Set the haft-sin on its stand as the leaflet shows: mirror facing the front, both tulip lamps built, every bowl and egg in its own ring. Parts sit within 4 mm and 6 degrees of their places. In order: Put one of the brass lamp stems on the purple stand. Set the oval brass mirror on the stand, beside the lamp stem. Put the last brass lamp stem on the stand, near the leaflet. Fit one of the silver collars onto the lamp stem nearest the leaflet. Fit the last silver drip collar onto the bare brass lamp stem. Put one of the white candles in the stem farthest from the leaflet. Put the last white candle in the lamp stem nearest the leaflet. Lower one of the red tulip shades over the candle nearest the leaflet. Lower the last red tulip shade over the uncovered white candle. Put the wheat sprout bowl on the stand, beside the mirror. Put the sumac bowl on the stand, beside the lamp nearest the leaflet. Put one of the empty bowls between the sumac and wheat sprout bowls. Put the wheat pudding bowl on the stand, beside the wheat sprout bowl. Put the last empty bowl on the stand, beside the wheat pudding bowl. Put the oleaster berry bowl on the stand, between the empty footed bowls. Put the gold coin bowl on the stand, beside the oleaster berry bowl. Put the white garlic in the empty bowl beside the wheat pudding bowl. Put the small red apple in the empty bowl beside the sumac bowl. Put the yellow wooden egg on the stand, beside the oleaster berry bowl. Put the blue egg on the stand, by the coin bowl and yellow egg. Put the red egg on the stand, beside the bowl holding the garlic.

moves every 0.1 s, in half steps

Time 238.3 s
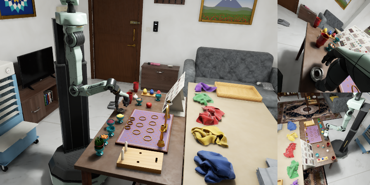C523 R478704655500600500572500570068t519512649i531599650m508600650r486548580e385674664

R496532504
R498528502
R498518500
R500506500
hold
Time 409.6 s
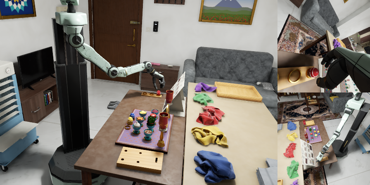C523 R563692742520594472580501560050t519522649i531591650m508591650r487549579e454643697

R500500500
hold
R500502500t500498500i500501500m500502500
R500514500i500502500
R498526500
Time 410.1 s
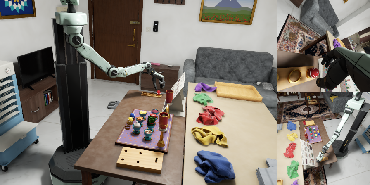C523 R563694742521594472580500559052t519521649i531592650m508592650r487549579e453643697

R498540500
R500550500502500500500
R500544500
R500530500
R500516500
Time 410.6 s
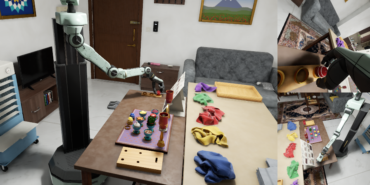C523 R563705742520594472580500559054t519520649i531593650m508593650r487549579e453643697

hold
hold
Rt500503500i500498500m500498500
R498500500t500506500i500495500m500495500
hold
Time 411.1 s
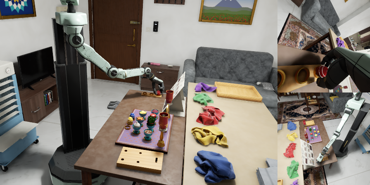C523 R563705742520594472580500559047t519523649i531590650m508590650r487549579e453643697

Rt500505500i500495500m500495500
Rt500504500i500495500m500495500
Rt500504500i500495500m500495500
Rt500504500i500495500m500495500
Rt500504500i500495500m500495500
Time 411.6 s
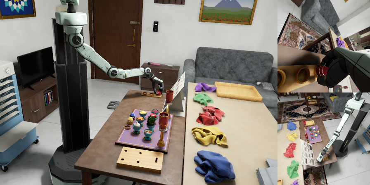C523 R563705742520594473580500559035t519528649i531583650m508582650r487549579e453643697

Rt500499500i499500500m500495500
Ri500501500m500495500
Rt500505499i500497499m500499499
Rt501512498i500494499m500499499r500500498
Rr500500496
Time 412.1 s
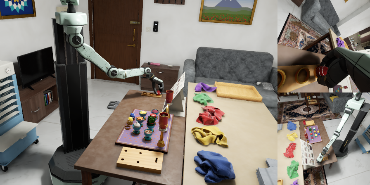C523 R563705742520594472580500559033t519529649i531582650m508580650r487549578e453643697

Rt501508498i499496499m500498499
Rt501508498i499495499m500497499r500500496
Rt501510498i499494499m500496499r500500497
Rr500500497
R500496500r500501497
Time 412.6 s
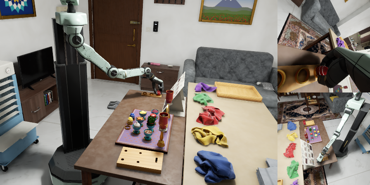C523 R563705742520594472580500559032t519530649i531582650m508580650r487549573e453643697

R500480500r500501497
R498464496t501511498r500501497
R488454473500502500500r500501497
R477452446498504500500i499493498m500495498
R467458425498506500500t501513497i499492498r500501498
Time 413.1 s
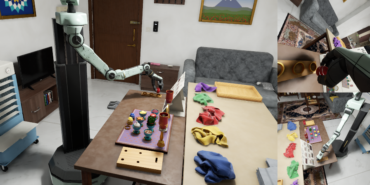C523 R559694734521594472581499558032t519530649i531582650m508580650r487551569e449648693

R462466412500508502500r500501499
R460474406500508502500
R459476402498508502500
R457478400498508502500
R457478400500508502500
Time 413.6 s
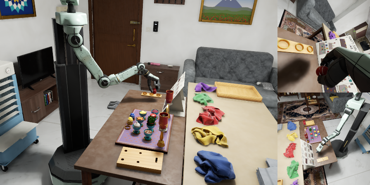C523 R548687708519594471585499552032t519530649i531582650m508580649r487551568e438660680

R457480400498508502500
R457480400498508502500
R457482398498508502500
R457484400498508502500
R457486398498508502500
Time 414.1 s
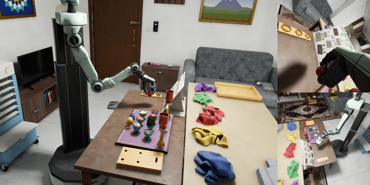C523 R536682680517594470588499547032t519530649i531582650m508580649r487551568e427666669

R457486398500508502500
R457488398500508502500
R455490400498508502500
R455492398498508502500
R455494398498508502500
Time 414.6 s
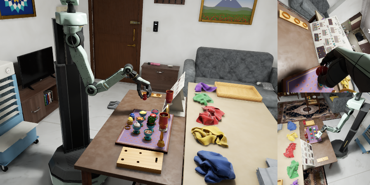C523 R523679652515594469591499541032t519530649i531582650m508580649r487551568e418670661

R457496398500508502500
R457498398500508502500
R457500398498508502500
R457500400498508502500
R455502400498508502500
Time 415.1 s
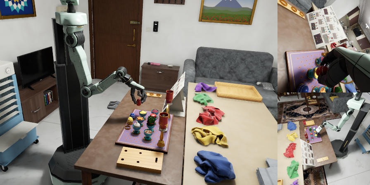C523 R511678624512594468594499534032t519530649i531582650m508580649r487551568e412671654

R455504400498508502500
R457506400500508502500
R457508400500508500500
R459518402498508500500
R460532408498508502500t502513497
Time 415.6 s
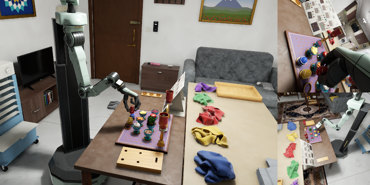C523 R499682596510594467596499528032t519530649i531582650m508580649r487551568e408671648

R465554421498506502500
R474570437498504500500
R483566464
R493552487
R500530500
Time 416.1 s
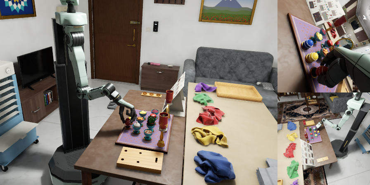C523 R493698585509594467597500525032t519530649i531582650m508580649r487551568e403672648

R500510502
R500500500500502500500
R500500500
hold
hold
R502502500
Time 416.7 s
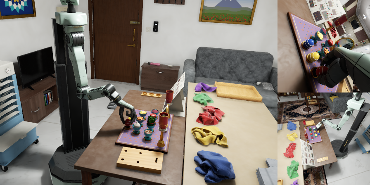C523 R494698585509594467597500525032t519530649i531582650m508580649r487551568e403672649

R502504498504500500500
R500508498
R500510498
R500512500
R500510500
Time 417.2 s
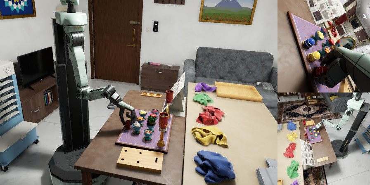C523 R494701585508594468597500524032t519530649i531582650m508580649r487551568e403672648

R498510500
R498510500
R500510500
R500508500
hold
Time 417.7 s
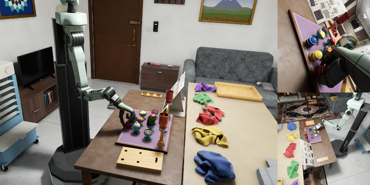C523 R494703584509594468597499525032t519530649i531582650m508580649r487551568e402672649

hold
Rt502512498
R500502500t501505499i500497499m500498499
Rt500499500i500501500m500501500
hold
R500500500i500501500m500501500
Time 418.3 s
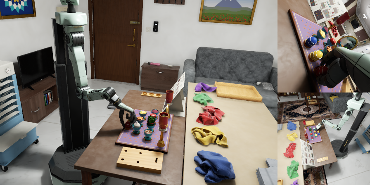C523 R494703585508594468597500525035t519528649i531583650m508581649r487551568e402672649

Rt500499500i500501500m500501500
R500496500t500498500i500502500m500502500
R500490500t500494500i500506500m500507500r500499502
R500476500t500492500i500508500m500510500r500498506
R500460500t500494500m500508500r500499506
R498442498r500499507
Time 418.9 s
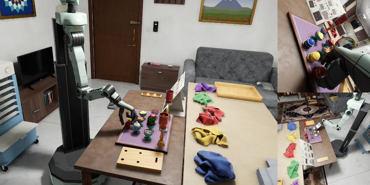C523 R494698585509594468597499525051t519521649i531591650m508591650r487550573e403672648

R490432495r500499506
R467428489r500499505
R445426481
R432426474
R426430471r500500501
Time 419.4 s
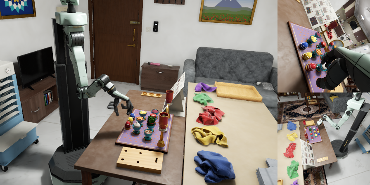C523 R485680582509594468597499525053t519520649i531592650m508592650r487549579e405671642

R426436471
R428440473
R442454479
R459470484
R479484492
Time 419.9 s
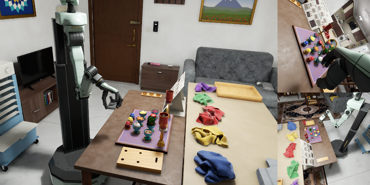C523 R466664575509594468597499525053t519520649i531592650m508592650r487549580e403669634

hold
hold
hold
hold
R500500498
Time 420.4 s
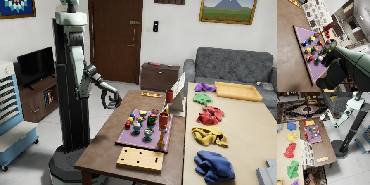C523 R465663574509594468597499525053t519520649i531592650m508592650r487549580e404668634

hold
R500500500
hold
hold
hold
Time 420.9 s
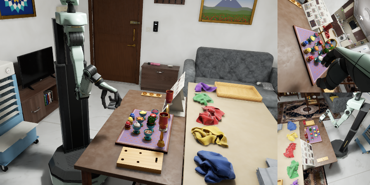C523 R465663574509594468597499525053t519520649i531592650m508592650r487549580e404668634

hold
hold
hold
hold
hold
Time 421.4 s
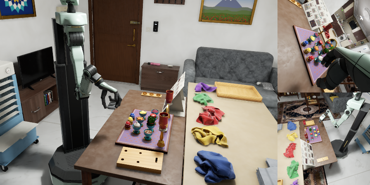C523 R465663574509594468597499525053t519520649i531592650m508592650r487549580e404668634

done
